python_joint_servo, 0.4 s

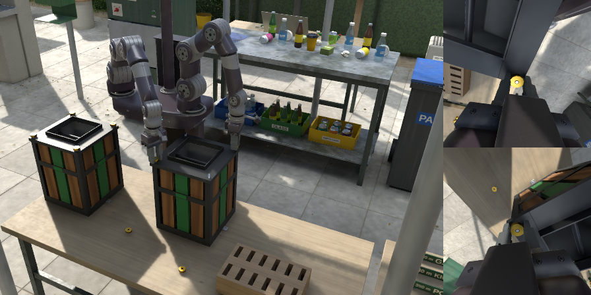R joints -53 34 25 79 0 42 163, 332 169 370, 0 0 -100, -94 34 0, 28. L joints 84 -2 42 125 0 16 -164, 86 416 372, 0 -1 -100, -99 -17 0, 28. Torso joints 766. Base. Camera 1566 1045 1323, -78 -36 -51, -44 90 2
right.servo_j([-0.922, 0.594, 0.435, 1.385, -0.001, 0.729, 2.839])
right.gripper.move(0.028)
left.servo_j([1.460, -0.029, 0.726, 2.174, -0.005, 0.278, -2.856])
left.gripper.move(0.028)
torso.move(0.766)
base.move(0.000, 0.000, 0.000)

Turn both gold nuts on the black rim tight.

right.servo_j([-0.923, 0.592, 0.438, 1.388, 0.001, 0.721, 2.877])
right.gripper.move(0.001)
left.servo_j([1.463, -0.033, 0.727, 2.176, 0.007, 0.271, -2.912])
left.gripper.move(0.001)
